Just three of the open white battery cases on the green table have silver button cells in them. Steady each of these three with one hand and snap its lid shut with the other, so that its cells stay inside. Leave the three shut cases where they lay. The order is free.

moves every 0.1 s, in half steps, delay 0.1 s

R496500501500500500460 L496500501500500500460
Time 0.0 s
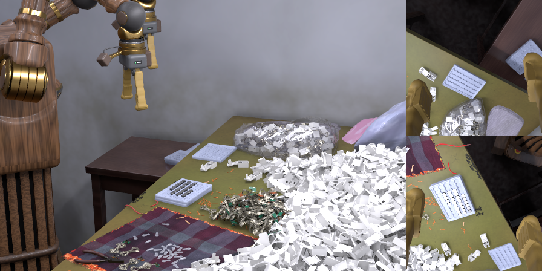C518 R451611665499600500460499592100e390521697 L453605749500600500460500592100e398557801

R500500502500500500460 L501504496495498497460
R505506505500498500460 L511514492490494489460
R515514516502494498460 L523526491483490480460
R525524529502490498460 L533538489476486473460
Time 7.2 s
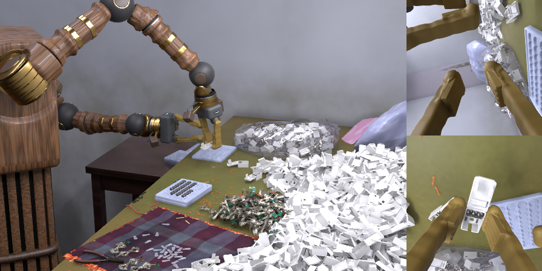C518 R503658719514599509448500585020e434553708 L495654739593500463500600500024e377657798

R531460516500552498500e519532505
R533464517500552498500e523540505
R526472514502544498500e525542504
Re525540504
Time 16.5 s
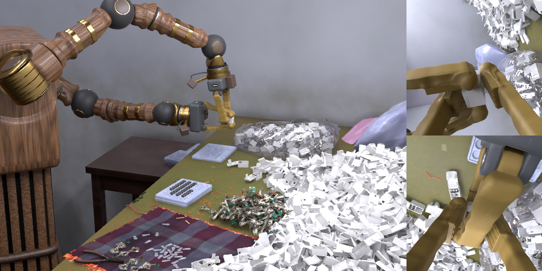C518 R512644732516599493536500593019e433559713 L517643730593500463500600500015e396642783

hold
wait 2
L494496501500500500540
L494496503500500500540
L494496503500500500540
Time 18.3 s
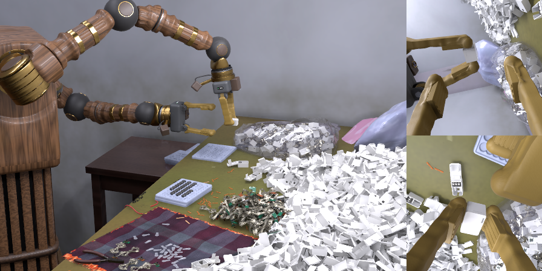C518 R516645728516599496524500597019e436558709 L500646737593500463499600500053e383652800

R469524470500450500500 L473538508
R464522473500448500500 L484526504
R460522476500448500500
R460522478500448500500
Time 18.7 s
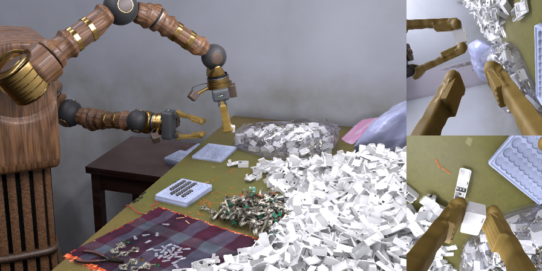C518 R512649724517598500499500600019e436554705 L496652739593500463500600500024e379655799

R461524480500450500500
R463528479500450500500
R465532481500450500500
R467534483500450500500
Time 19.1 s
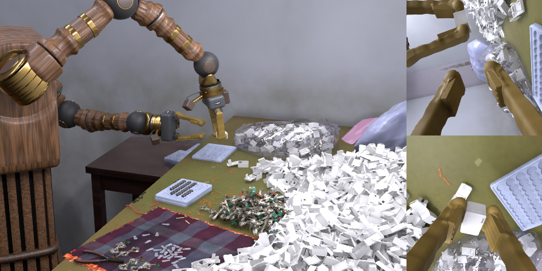C518 R507653721517598505471500596019e437550699 L495653739593500463500600500024e379656799

R471536484500450502500
R474540486500448502500
R478542489500448500500
R480544491500450500500
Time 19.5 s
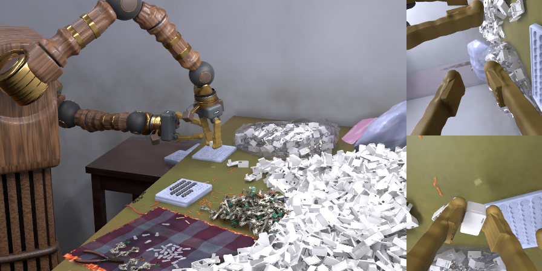C518 R502659718514599510445500583019e440550692 L495653739593500463500600500024e379656799

R485544494500450500500
R487546494500454500500
R491548495500460500500
R493546497500470500500
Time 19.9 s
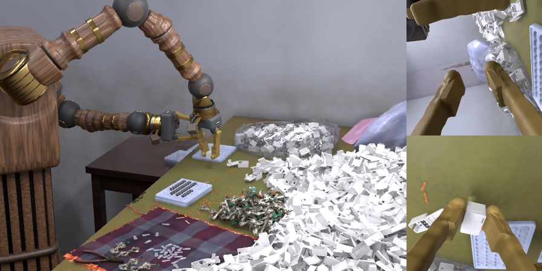C518 R500667717511599513424500565019e445554687 L495653739593500463500600500024e379656799

R496536499
R498522498502492498510
R496512499502496498509
hold
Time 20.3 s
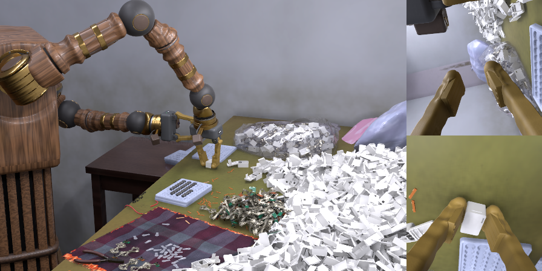C518 R500673717509599514416500554021e449559685 L495653739593500463500600500024e379656799

R496500499500500500500
hold
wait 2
R495486497
R497470492
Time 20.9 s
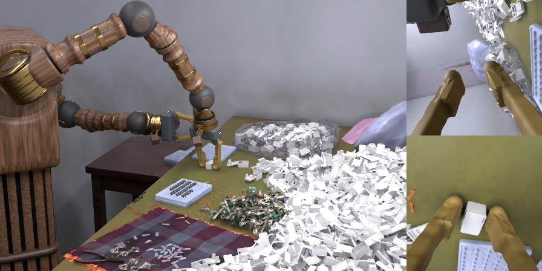C518 R500674717510598515416500554028e449559685 L495653739593500463500600500024e379656799

R509444476500502500500
R526428458500504500500
R555436435500506500500
R581456417500506500500
